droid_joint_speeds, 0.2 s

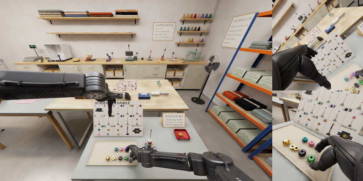R joints 47 26 -94 93 9 -36 101, 452 48 44, -9 49 -87, 98 18 0, 37, tips 12 14 104, 20 64 105, 5 64 105, -9 34 55, -18 33 50. L joints 127 40 -113 118 78 -70 80, 502 113 424, 0 0 -100, -100 0 0, 81, tips 13 10 103, 18 -89 104, 3 -90 105, -11 -90 102, -24 -88 86. Torso joints 821. Base. Camera 144 -2 735, 86 -2 -51, -2 -100 0

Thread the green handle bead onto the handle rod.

[-0.09, -0.09, 0.02, -0.15, -0.09, 0.06, 0.02, 0.54, 0.000, 0.000, 0.000, 0.000, 0.000, 0.000, 0.000, 0.000, 0.000, 0.000, 0.000, 0.000, 0.000, 0.000, 0.000, 0.00, 0.00, 0.00, 0.00, 0.00, 0.00, 0.00, 0.00, 0.000, 0.000, 0.000, 0.000, 0.000, 0.000, 0.000, 0.000, 0.000, 0.000, 0.000, 0.000, 0.000, 0.000, 0.000, 0.000, 0.000, 0.000, 0.00]
